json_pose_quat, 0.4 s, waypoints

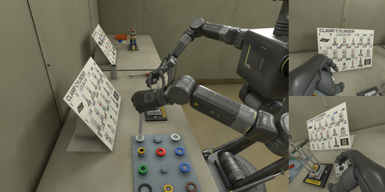R 512 -186 83, 0 85 -53, 100 0 0, 60, tips 15 9 124, 24 84 125, 6 84 125, -10 40 66, -22 39 59. L 623 166 200, 1 -67 -74, -100 -2 1, 21, tips 15 -21 124, 15 -71 125, 6 -44 73, -10 -40 66, -21 -39 59. Base. Camera 678 780 614, -8 -85 -53, -100 8 2
{"right": {"position": [0.512, -0.186, 0.083], "rotation": [0.342, -0.619, -0.619, -0.343], "gripper": 0.060, "thumb": [0.015, 0.009, 0.124], "index": [0.024, 0.084, 0.125], "middle": [0.006, 0.084, 0.125], "ring": [-0.010, 0.040, 0.066], "little": [-0.022, 0.039, 0.059]}, "left": {"position": [0.623, 0.166, 0.200], "rotation": [0.254, 0.667, -0.653, 0.254], "gripper": 0.021, "thumb": [0.015, -0.021, 0.124], "index": [0.015, -0.071, 0.125], "middle": [0.006, -0.044, 0.073], "ring": [-0.010, -0.040, 0.066], "little": [-0.021, -0.039, 0.059]}, "base": [0.000, 0.000, 0.000]}

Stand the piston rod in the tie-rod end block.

{"right": {"index": [0.024, 0.083, 0.125], "middle": [0.006, 0.083, 0.125], "ring": [-0.010, 0.041, 0.065], "little": [-0.021, 0.039, 0.059]}, "left": {"position": [0.633, 0.182, 0.171], "rotation": [0.252, 0.662, -0.659, 0.253], "gripper": 0.020, "thumb": [0.015, -0.023, 0.124], "middle": [0.006, -0.044, 0.075], "little": [-0.021, -0.039, 0.060]}}
